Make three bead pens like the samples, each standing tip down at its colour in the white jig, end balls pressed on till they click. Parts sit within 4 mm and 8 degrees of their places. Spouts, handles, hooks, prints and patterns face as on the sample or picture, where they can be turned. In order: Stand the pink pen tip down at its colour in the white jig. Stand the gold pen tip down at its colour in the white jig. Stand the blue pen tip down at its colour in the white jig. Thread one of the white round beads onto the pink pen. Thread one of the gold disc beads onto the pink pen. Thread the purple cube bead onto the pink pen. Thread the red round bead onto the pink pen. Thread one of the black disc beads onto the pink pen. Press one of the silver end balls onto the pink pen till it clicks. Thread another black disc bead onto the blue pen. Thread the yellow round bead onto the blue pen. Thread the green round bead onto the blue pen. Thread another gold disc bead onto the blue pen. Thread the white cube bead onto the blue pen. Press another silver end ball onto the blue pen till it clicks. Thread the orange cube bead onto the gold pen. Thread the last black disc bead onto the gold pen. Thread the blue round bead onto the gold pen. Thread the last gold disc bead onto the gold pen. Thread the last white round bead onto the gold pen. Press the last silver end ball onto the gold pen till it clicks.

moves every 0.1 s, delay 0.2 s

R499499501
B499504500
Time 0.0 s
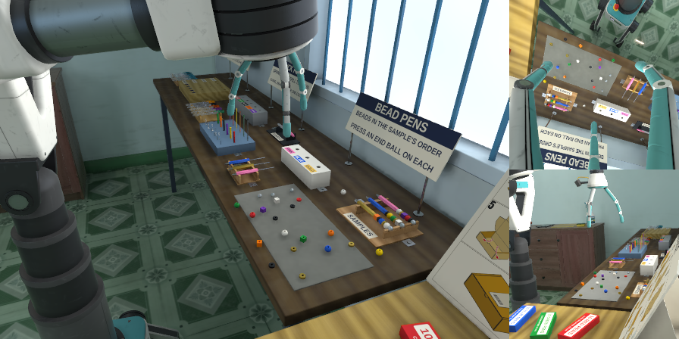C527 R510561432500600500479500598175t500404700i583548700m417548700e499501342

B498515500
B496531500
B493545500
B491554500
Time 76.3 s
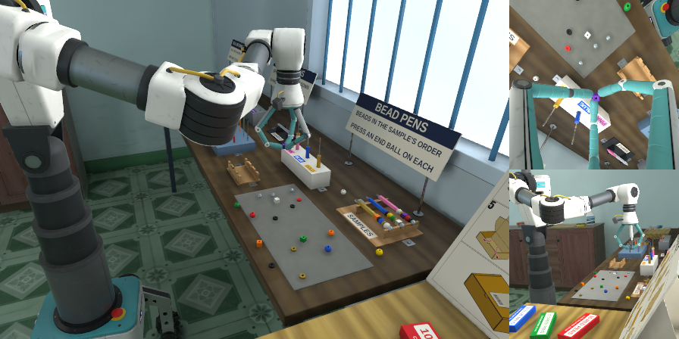C527 R522602478500600500433500575010t500492667i512507667m490506667e481542396

R514478541500478499500
R515478541500479499500
R515480540500481500500
R513485537501485500500
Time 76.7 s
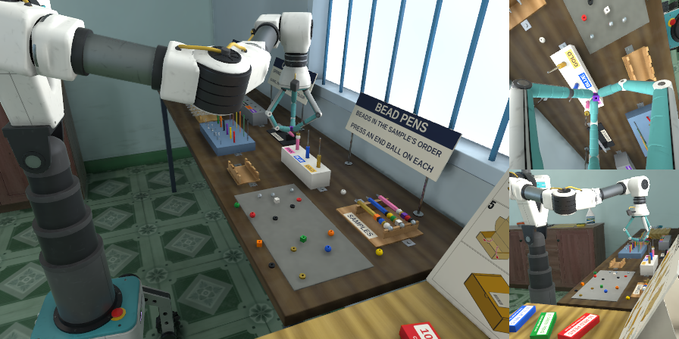C527 R528595492500600500416500554010t500492667i512507667m490506667e483534413

R511491532501490499500
R508495524
R505497516500498499500
R503498510
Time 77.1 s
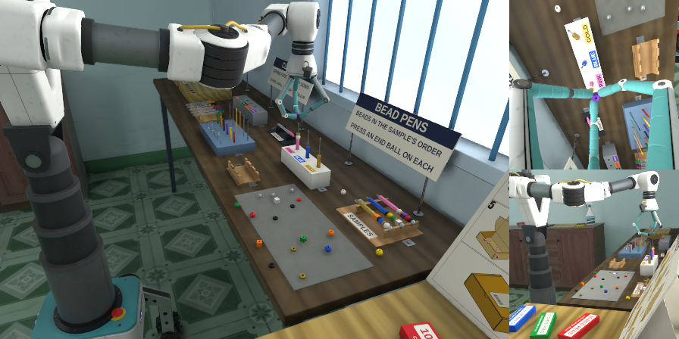C527 R533591503500600500409500542010t500492667i512507667m490506667e481528427

R502499507t500502499i496497497m504500498
hold
hold
hold
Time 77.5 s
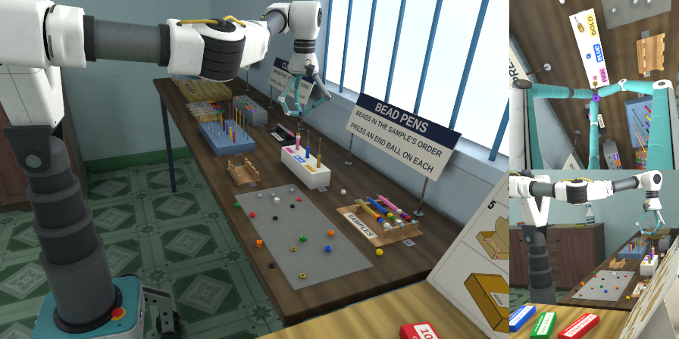C527 R534591506500600500409500541010t500492667i512507667m490506667e480527431

hold
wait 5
R498499501500498500500
R498500501500496500500
R498500501500493500500m503498498
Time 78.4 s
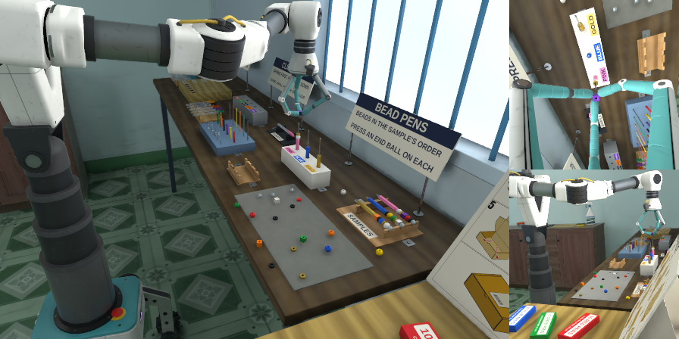C527 R534591506500600500409500541010t500492667i512507666m490507667e480527431

R498501501500491500500
R498501500500489500500
R498502500500488500500
R499508500
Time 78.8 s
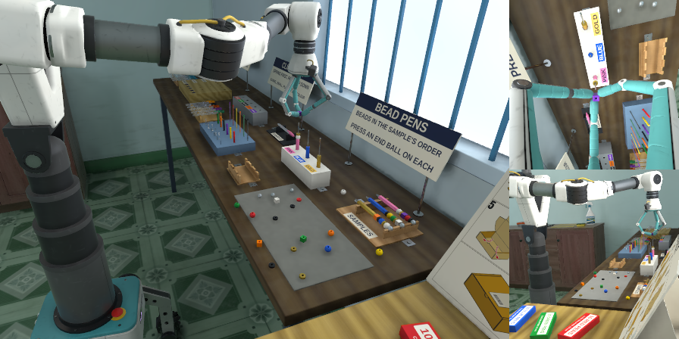C527 R534592506500600500406500533010t500492667i512507666m490506667e480527431

R499514501500495500500
R499516501
R498515501
R498517500
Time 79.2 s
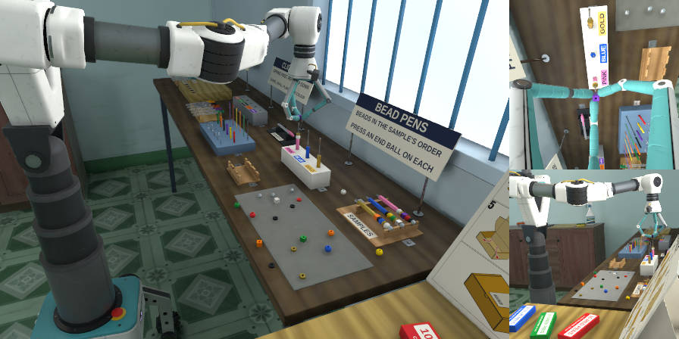C527 R534595506500600500403500524010t500492667i512507666m490506667e480528431

R498520500
R499520500
R499517501
hold
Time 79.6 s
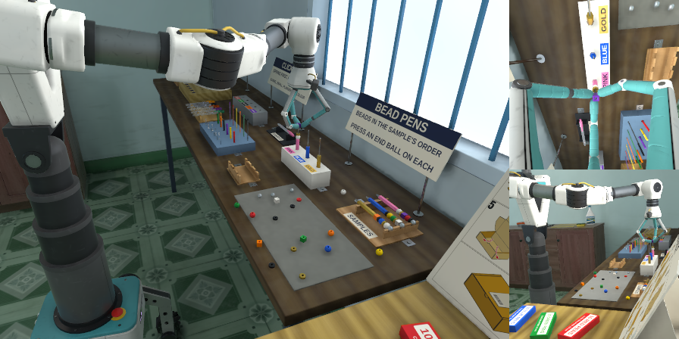C527 R534602506500600500403500524010t500492667i512507666m490506667e479532432

R498504500
hold
hold
hold
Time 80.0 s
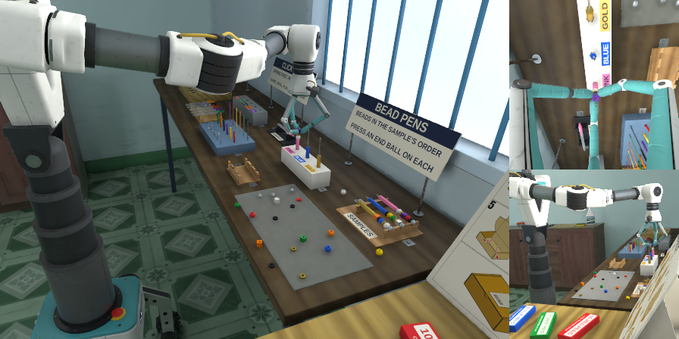C527 R534606506500600501403500524010t500492667i512507666m490506667e478534432

R499500501t500502499i496498498m502499499
Rt500501500i499499500m501500500
Rt500499500i501500500m500501500
Rt500499500i501500500m499501500
